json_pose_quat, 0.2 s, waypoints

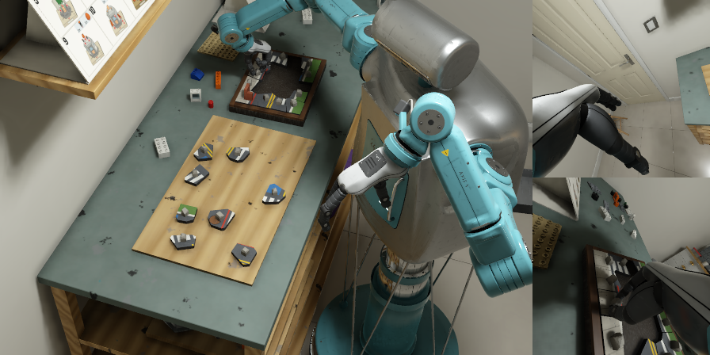R 181 -683 52, 2 0 -100, -98 -18 -2, 4, tips 15 33 125, 15 62 125, 7 43 72. L 388 310 532, 0 0 -100, -100 0 0, 96, tips 15 12 123, 21 -106 124, 4 -106 125. Base. Camera 865 1055 1509, -27 -64 -72, -93 37 2
{"right": {"position": [0.181, -0.683, 0.052], "rotation": [0.007, -0.767, 0.641, -0.006], "gripper": 0.004, "thumb": [0.015, 0.033, 0.125], "index": [0.015, 0.062, 0.125], "middle": [0.007, 0.043, 0.072]}, "left": {"position": [0.388, 0.310, 0.532], "rotation": [0.001, 0.707, -0.707, -0.001], "gripper": 0.096, "thumb": [0.015, 0.012, 0.123], "index": [0.021, -0.106, 0.124], "middle": [0.004, -0.106, 0.125]}, "base": [0.000, 0.000, 0.000]}

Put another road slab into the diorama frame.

{"right": {"position": [0.181, -0.683, 0.050], "gripper": 0.002, "thumb": [0.015, 0.035, 0.124], "index": [0.015, 0.061, 0.126], "middle": [0.006, 0.044, 0.072]}, "left": {"position": [0.387, 0.310, 0.532]}}
